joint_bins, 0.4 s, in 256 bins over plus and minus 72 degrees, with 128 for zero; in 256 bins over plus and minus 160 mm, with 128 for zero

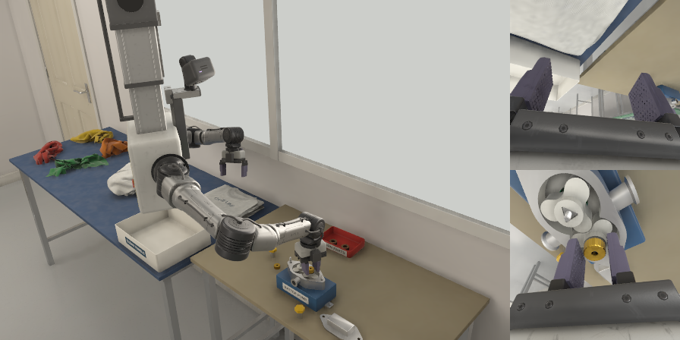R joints 79 73 -99 105 82 -72 117, 451 -440 121, 0 0 -100, 99 12 0, 30. L joints 33 57 -39 136 86 -95 118, 326 221 190, -14 -32 -94, 79 -61 9, 94. Torso joints 421. Base. Camera -3 -1705 1173, 19 87 -45, 97 -25 -6

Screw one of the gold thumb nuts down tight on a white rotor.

127 128 129 128 128 128 37 80 127 128 128 128 127 128 128 255 130 128 128 128
